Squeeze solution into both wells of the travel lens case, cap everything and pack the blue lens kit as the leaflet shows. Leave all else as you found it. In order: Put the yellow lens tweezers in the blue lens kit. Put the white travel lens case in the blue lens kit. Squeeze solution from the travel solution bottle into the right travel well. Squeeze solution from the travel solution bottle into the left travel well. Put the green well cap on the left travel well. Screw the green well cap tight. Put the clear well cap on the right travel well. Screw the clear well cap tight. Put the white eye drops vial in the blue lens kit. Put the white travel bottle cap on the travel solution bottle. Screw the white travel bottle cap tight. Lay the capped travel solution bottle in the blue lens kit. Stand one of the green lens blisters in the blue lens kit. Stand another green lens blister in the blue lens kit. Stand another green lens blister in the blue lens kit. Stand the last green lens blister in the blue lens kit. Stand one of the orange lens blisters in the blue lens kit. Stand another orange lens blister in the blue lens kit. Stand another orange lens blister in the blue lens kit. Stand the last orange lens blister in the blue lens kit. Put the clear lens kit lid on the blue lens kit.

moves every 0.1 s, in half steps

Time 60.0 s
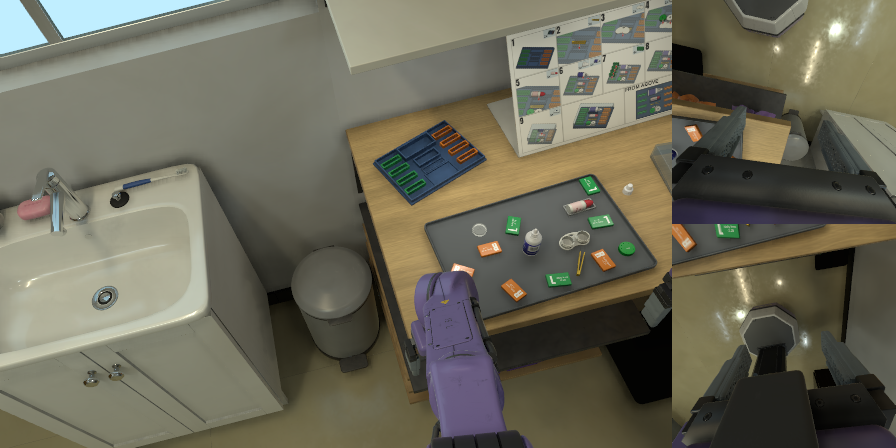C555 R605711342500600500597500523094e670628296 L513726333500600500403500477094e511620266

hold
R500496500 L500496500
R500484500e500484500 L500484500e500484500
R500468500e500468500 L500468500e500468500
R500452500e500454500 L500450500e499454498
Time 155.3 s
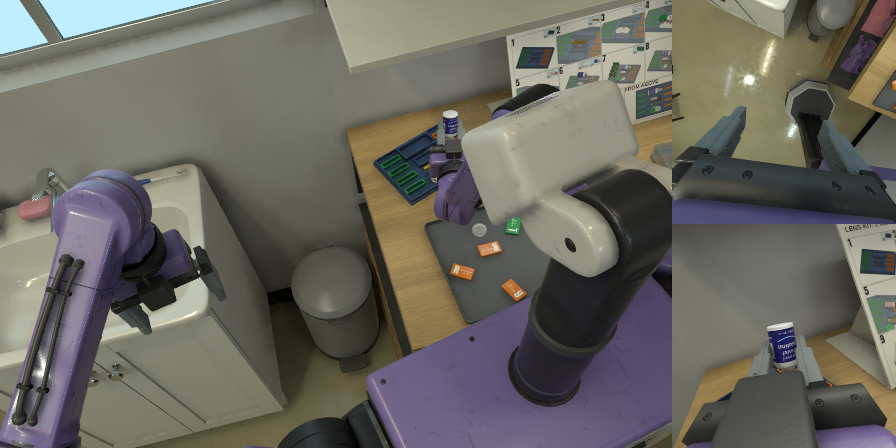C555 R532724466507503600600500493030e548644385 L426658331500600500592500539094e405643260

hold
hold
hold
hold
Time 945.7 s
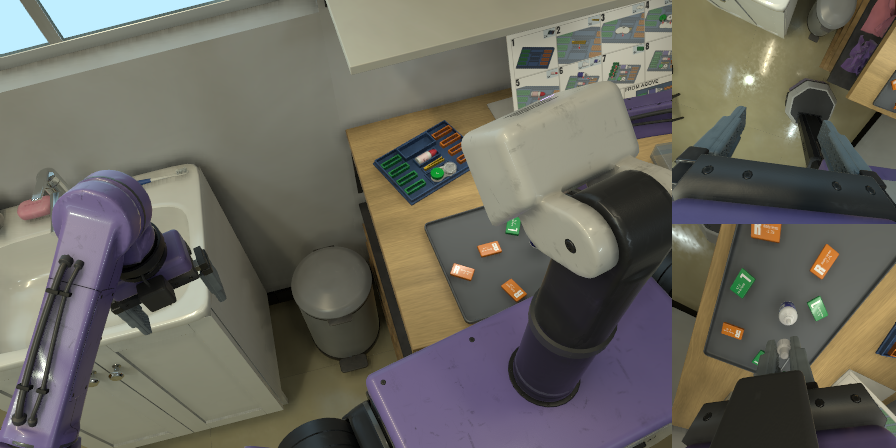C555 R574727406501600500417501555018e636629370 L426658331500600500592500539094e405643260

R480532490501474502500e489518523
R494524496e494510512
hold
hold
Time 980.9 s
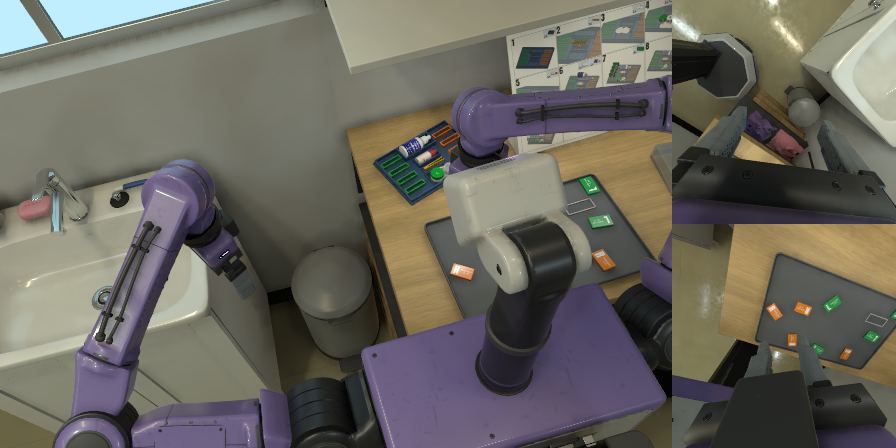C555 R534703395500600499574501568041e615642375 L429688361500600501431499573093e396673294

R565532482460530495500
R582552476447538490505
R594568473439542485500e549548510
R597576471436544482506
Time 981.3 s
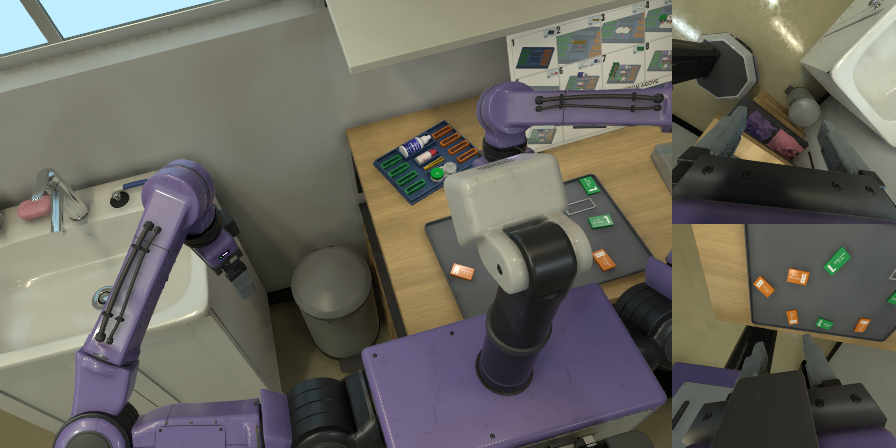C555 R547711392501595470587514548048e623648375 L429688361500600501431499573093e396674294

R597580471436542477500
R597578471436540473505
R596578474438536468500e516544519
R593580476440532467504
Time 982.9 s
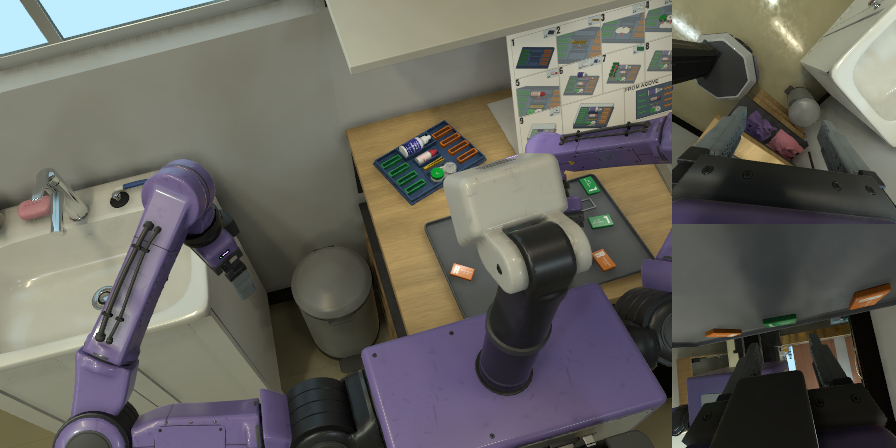C555 R576746383504554416600500504063e626667385 L429688361500600501431499573093e396673294

R499540494
R500528496
R499516498
hold
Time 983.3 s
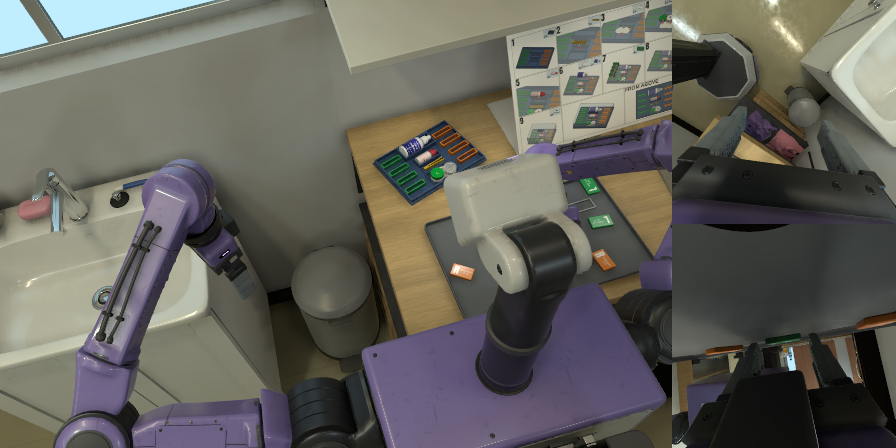C555 R576751382503554416600500504063e626670386 L429688361500600500431499573093e397674294

hold
hold
R500500500500500500496
hold
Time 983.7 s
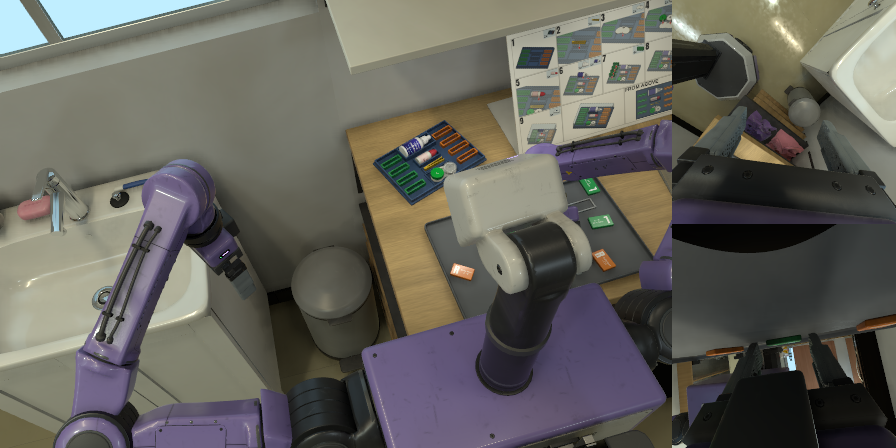C555 R576752382503555416600500504063e626670387 L429688361500600500431499573093e397674294

hold
R500500500500500500496
hold
R502500499500500500496
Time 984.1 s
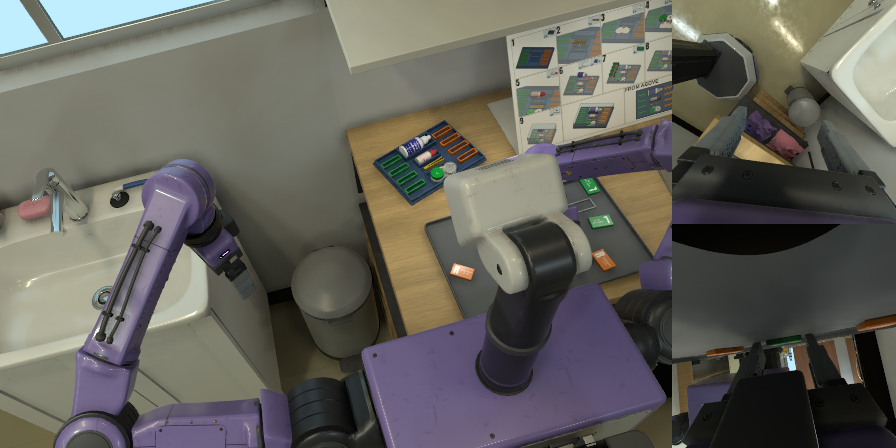C555 R576752382503555416600500504055e626670387 L429688361500600500431500573093e397674294

hold
R500500500500500500496
hold
R500500500500500500496
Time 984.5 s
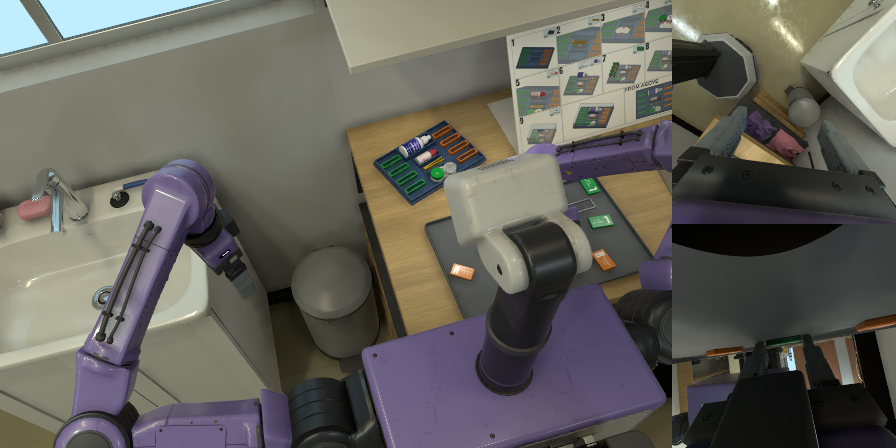C555 R576752382503555416600500504047e626670387 L429688361500600500431499573093e397674294

hold
R500500500500500500496
hold
hold
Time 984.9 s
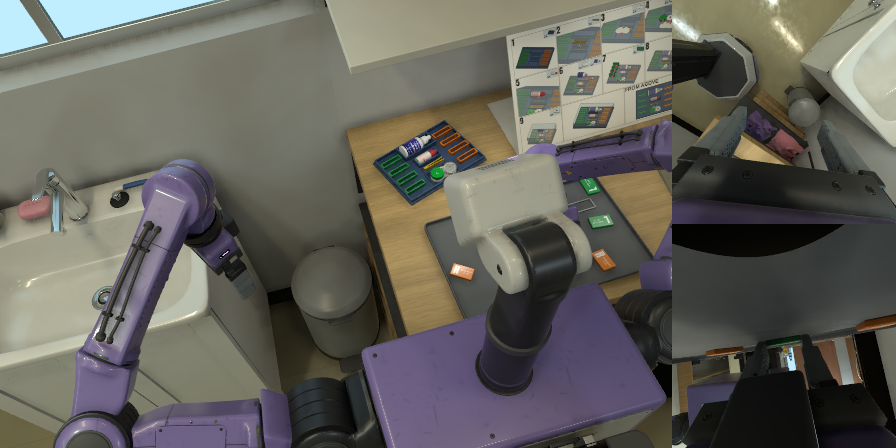C555 R576752382503555416600500504044e625670387 L429688361500600500431499573093e397674294

hold
hold
R500480500
R495462504503500501500
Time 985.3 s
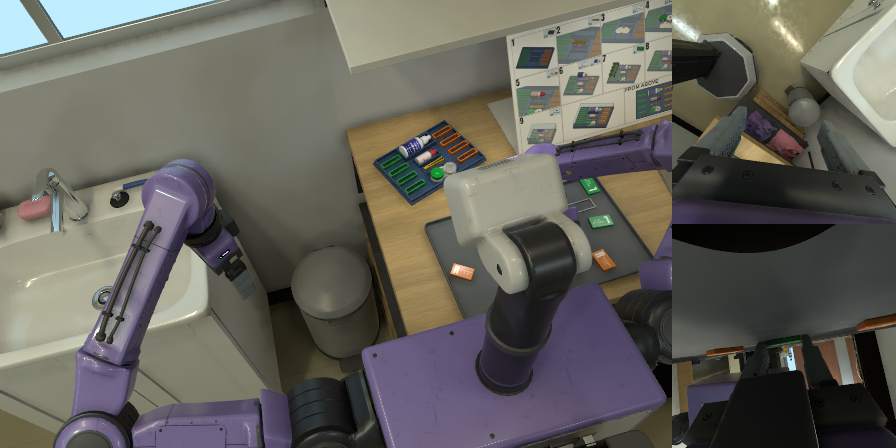C555 R576751382503554416600500504044e626670386 L429688361500600500431500573093e397674294

R474444525514500507500
R449438551528496513500e493466490
R423450579543494520500e480472501
R408470595551492522500e470482512
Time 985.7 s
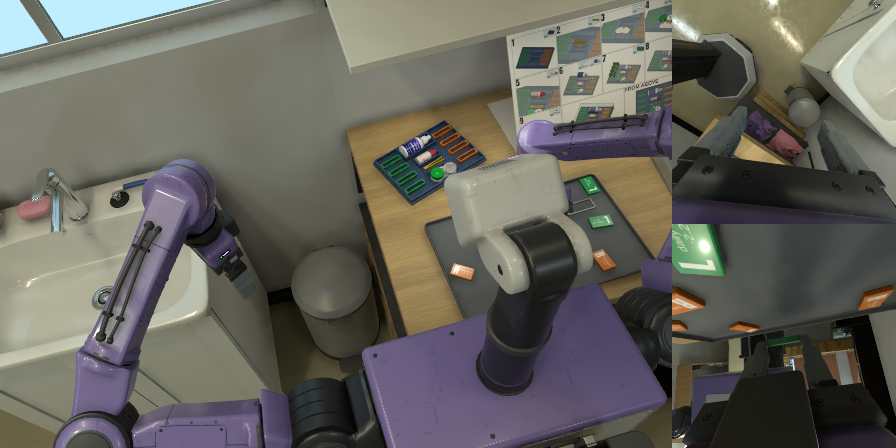C555 R568741390501567425600506507044e625664385 L429688361500600501431499573093e397673294

R400486606554492525500e462490518
R397494609557490526500e458492520
R396496612559488525500e455496522
R396496612560488523500e454496520
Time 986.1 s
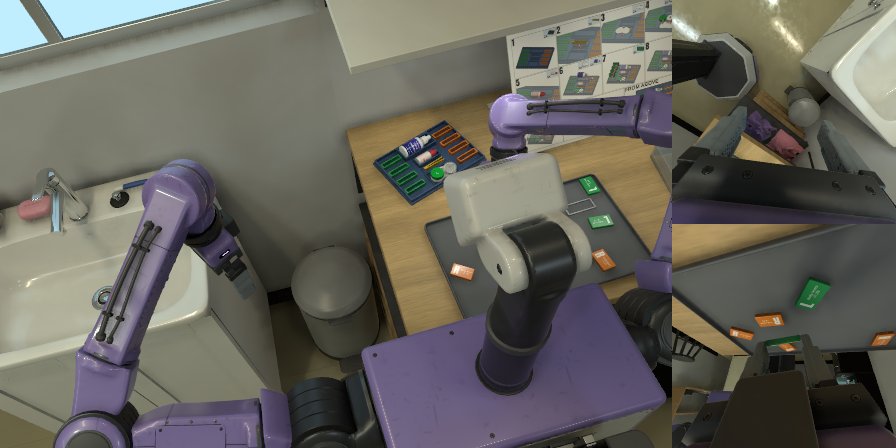C555 R550739409494587451597516517044e616662388 L429688361500600500431499573093e397673294

R396496612561488522500e451496519
R396494612563488521500e449496518
R397494614562486519500e446498517
R395492614563486516500e442500517
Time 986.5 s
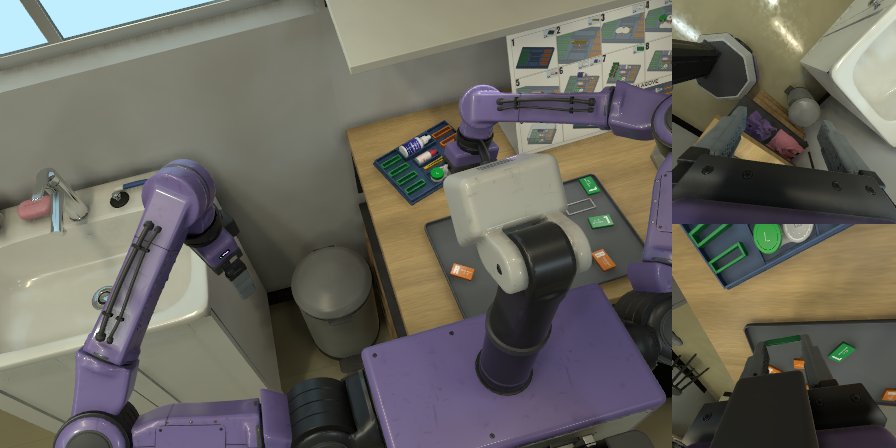C555 R532738429485598485593519532044e607661392 L429688361500600501431499573093e397673294

R395490614563486516500e437502517
R395490614564486514500e434502514
R397494614563486512500e426506513
R399502608562486510500e424514512
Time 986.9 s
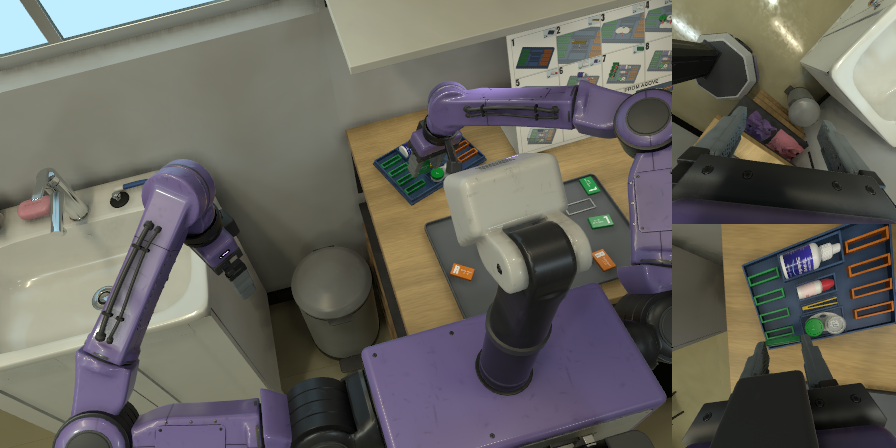C555 R513736450477595520588511545044e594662395 L429688361500600501431499573093e397673294

R412514595555488509500
R430528576545490507500
R458536547529494504500
R480534523
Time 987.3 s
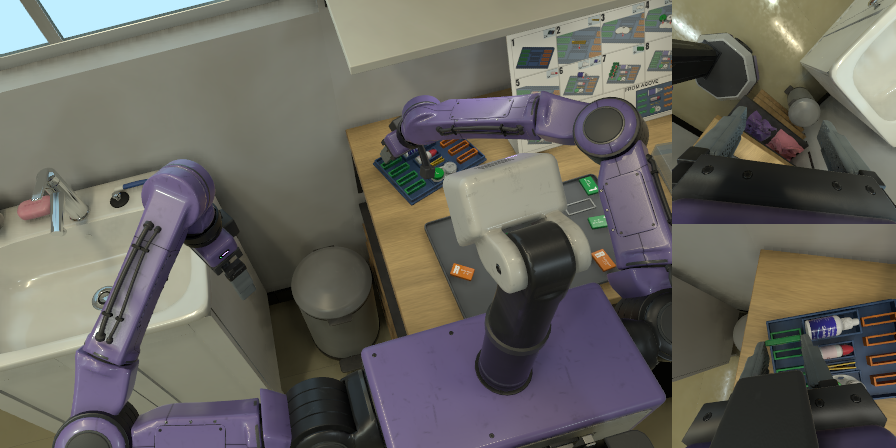C555 R500739463472586543585501552044e582666397 L429688361500600500431499573093e397673294

R495524507505500502500
R500512500503500501500
hold
hold
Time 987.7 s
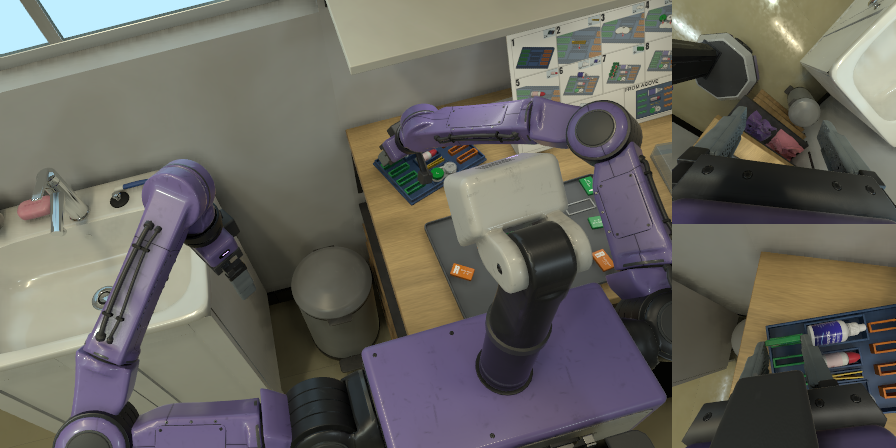C555 R499743465471584546585500553044e581667397 L429688361500600500431499573093e396673294

hold
R502506504
R503510507500502500500
R503516505
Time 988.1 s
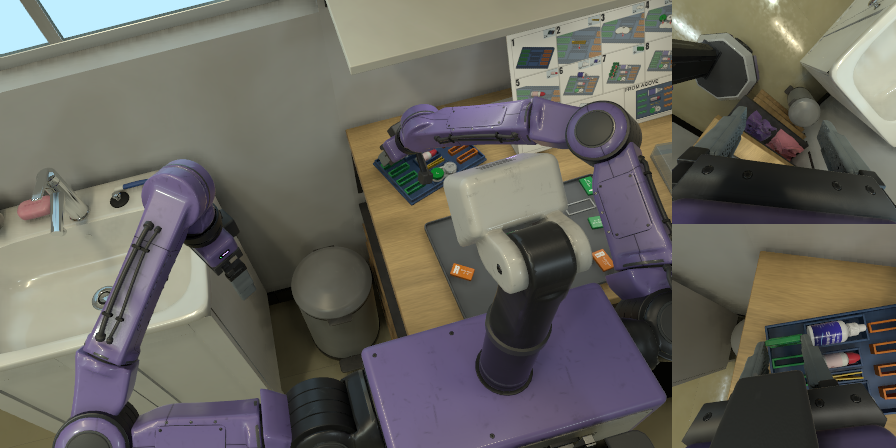C555 R499744465471584546585500553044e580667397 L429688361500600500431499573093e396673294

R502518504
R503522501
R502522499
R502518499
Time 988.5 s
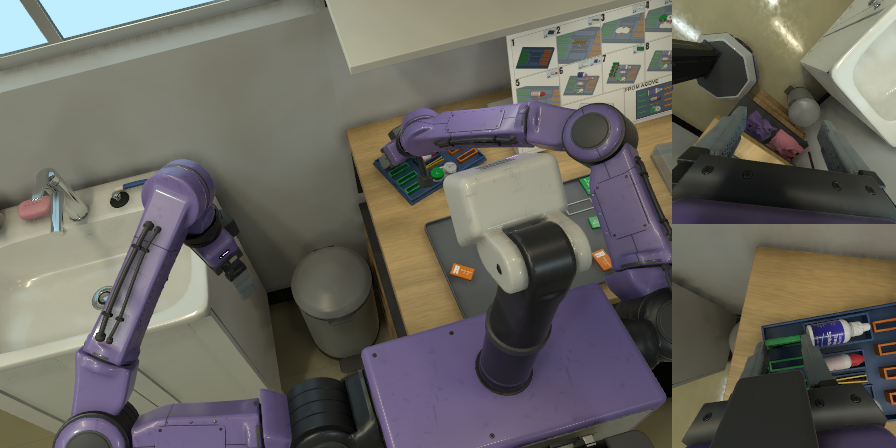C555 R499748466472584547585500552044e580669398 L429688361500600501431499573093e396673294

hold
R500504500
hold
R500500500
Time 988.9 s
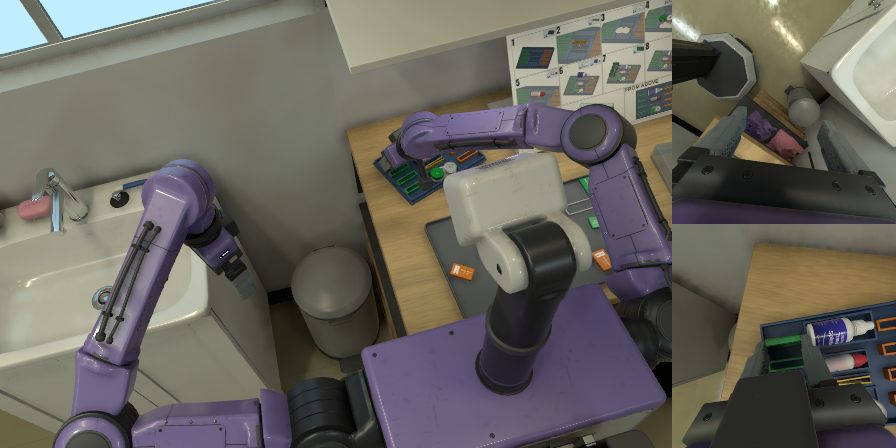C555 R499749466472584546585500552044e579669398 L429688361500600500431500573093e396673294

hold
hold
R500500500500500500514
R500500500500500500503
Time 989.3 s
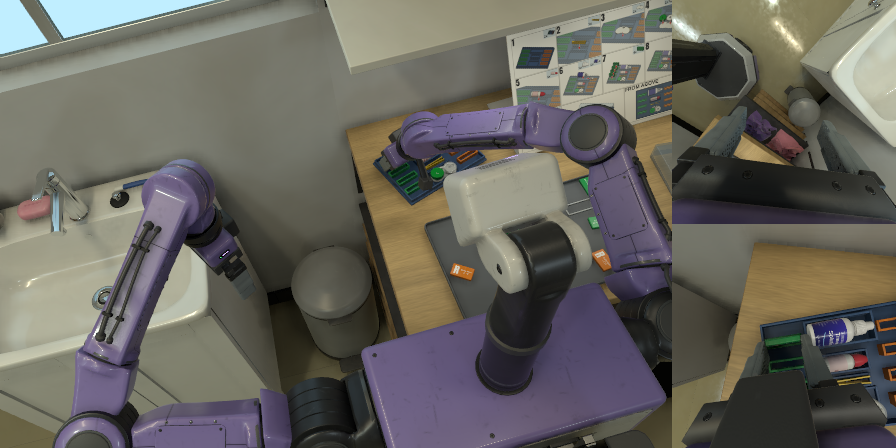C555 R499749466472584546585500552044e579669398 L429688361500600500431500573093e396673294

hold
hold
hold
hold
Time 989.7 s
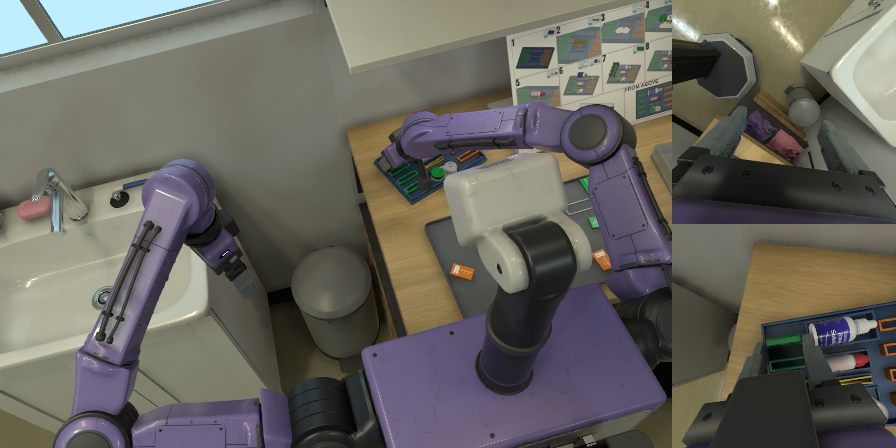C555 R499749466472584546585500552047e579669398 L429688361500600500431500573093e396673294

hold
hold
hold
hold
